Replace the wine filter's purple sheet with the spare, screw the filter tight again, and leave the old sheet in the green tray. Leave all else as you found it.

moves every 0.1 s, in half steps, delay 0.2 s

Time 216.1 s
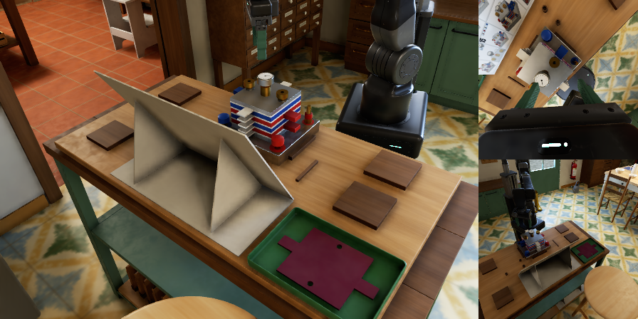C538 R507597487500600500490500600088e589520518

R553490519
R532496512
R515498505
hold
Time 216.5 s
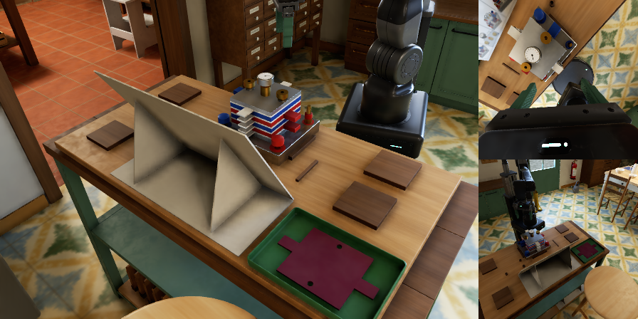C538 R520593492500600500490500599090e604518526

hold
R500500500
hold
hold
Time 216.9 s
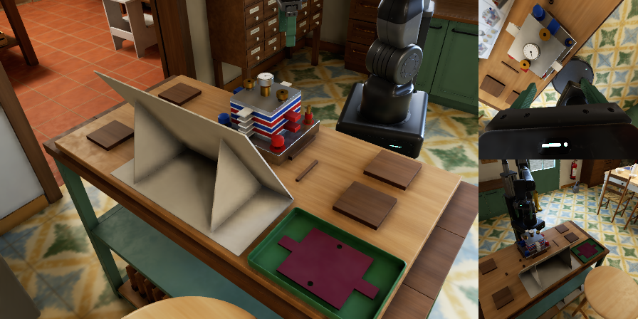C538 R521593493500600500490500599090e606519527

hold
hold
hold
hold
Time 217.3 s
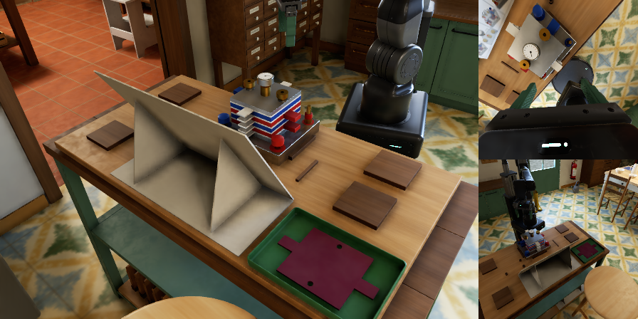C538 R521593493500600500490500599090e606519527

hold
hold
hold
hold
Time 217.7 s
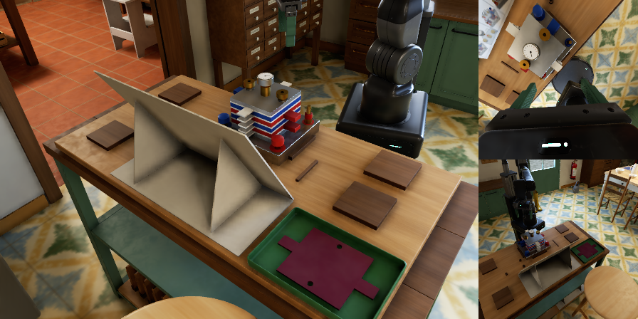C538 R521593493500600500490500599090e606519527

done
